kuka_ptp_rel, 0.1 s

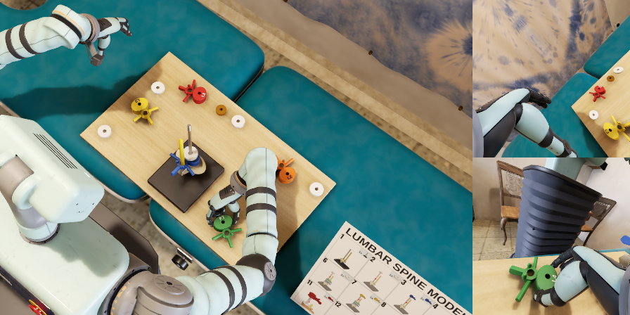R joints 43 24 -43 68 132 -141 -30, 360 -152 754, -30 -31 -90, -71 70 0, 27, tips 13 12 105, 13 66 106, 5 37 56. L joints 34 56 -11 125 86 -117 83, 470 275 1007, 0 0 -100, -100 0 0, 81, tips 13 10 103, 18 -89 104, 3 -89 105. Torso joints 262. Camera -39 -423 2339, 33 21 -92, 62 -78 4

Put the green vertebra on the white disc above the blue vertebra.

R: PTP_REL {A1 0.06, A2 0.11, A3 -0.08, A4 0.16, A5 0.19, A6 0.00, A7 0.14}
R: GRIP(12.1)
